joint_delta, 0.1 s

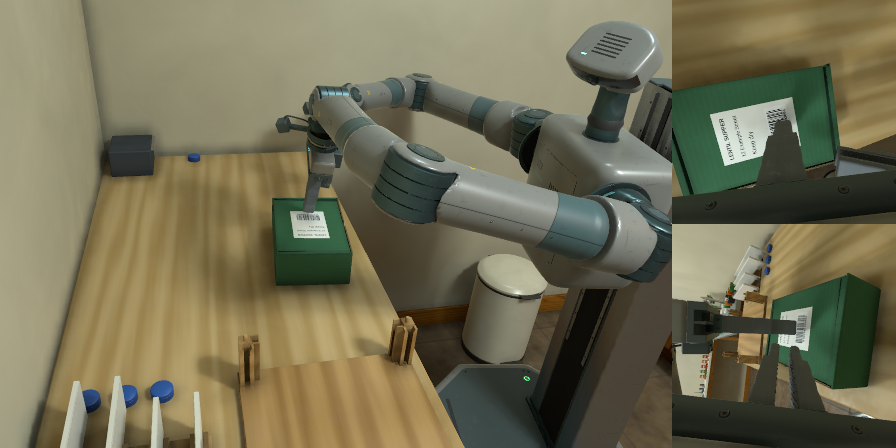R joints 83 65 -77 115 -53 42 -140, 579 -156 144, 21 88 -44, 3 -45 -89, 14. L joints 107 10 -95 89 102 -76 81, 617 -92 108, 12 -20 -97, 4 -98 21, 0. Torso joints 522. Base. Camera 661 1002 711, -8 -86 -51, -100 6 7

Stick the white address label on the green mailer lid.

R500499500500499500500500 L482498492506480515508500 B500500500
